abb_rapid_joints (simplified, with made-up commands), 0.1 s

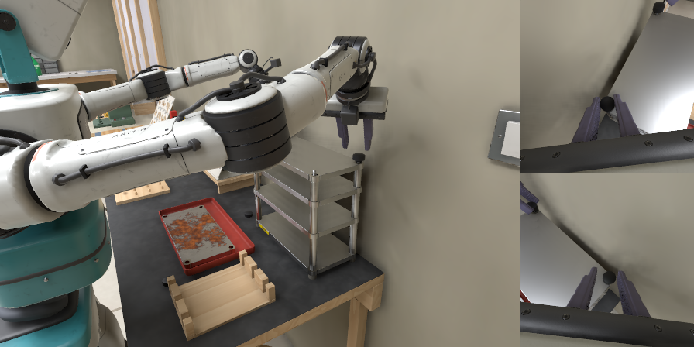R joints 102 27 -89 59 100 -64 -6, 712 -130 351, 48 38 -79, 61 -79 -1, 41. L joints 99 25 -88 42 112 -72 -38, 714 170 321, 34 -46 -82, -80 -60 0, 27. Torso joints 384. Base. Camera 192 -678 582, 39 84 -38, 89 -44 -5
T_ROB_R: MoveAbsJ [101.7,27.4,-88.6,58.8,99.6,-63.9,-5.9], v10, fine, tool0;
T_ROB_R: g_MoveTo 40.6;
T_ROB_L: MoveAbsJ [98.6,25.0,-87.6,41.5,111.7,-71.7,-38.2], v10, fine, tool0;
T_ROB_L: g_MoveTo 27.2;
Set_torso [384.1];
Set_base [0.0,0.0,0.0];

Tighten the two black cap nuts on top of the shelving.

T_ROB_R: MoveAbsJ [100.3,25.5,-86.9,53.4,101.3,-64.3,-13.2], v300, fine, tool0;
T_ROB_L: MoveAbsJ [98.6,25.0,-87.6,41.7,111.7,-71.6,-38.1], v10, fine, tool0;
T_ROB_L: g_MoveTo 0.0;
